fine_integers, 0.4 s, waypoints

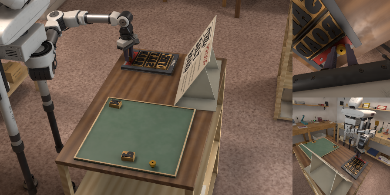R 519 382 47, 1 0 -100, -41 -91 -1, 23. Base. Camera 1181 -1363 1226, -25 75 -61, 96 28 -5
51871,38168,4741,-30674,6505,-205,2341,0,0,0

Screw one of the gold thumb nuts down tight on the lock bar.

51764,38205,4789,-25218,18554,-49,1474,9,-29,4
